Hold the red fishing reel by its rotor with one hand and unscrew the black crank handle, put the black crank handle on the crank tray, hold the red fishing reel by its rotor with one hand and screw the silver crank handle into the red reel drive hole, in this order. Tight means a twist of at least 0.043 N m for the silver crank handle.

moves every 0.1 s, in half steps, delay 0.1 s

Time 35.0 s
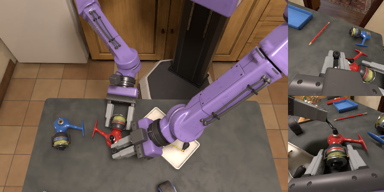C561 R478674318485539409401500516056e443628436 L478659294418555484480500598017e579571331

L536500567499532498500
L521500575499538498500
L500502577500540500500
L484502576500540500500
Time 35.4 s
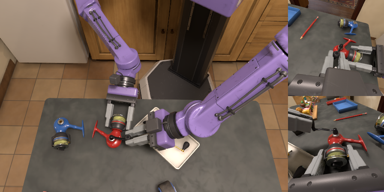C561 R477674318485539409401500516056e443628436 L488659305417556499498500600017e583566333

L462500570500534500500
L448500559500530500500
L434500542500522500500e435510514
L427500525e435514514
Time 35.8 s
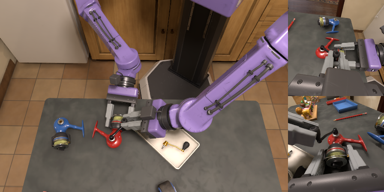C561 R478674318485539409401500516056e443628436 L483659318419556517520500598017e576565334

L425500504500502500500
L427498486500492500500
L433498468500484500500
L443498451500476500500
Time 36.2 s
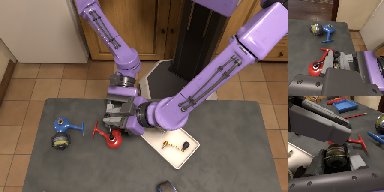C561 R478674318485539409401500516056e444628436 L471659321420556521525500597017e565568337

L457498437501468502500
L473498428501464502500
L494498424501460502500e505514493
L512498424500460500500e517508489
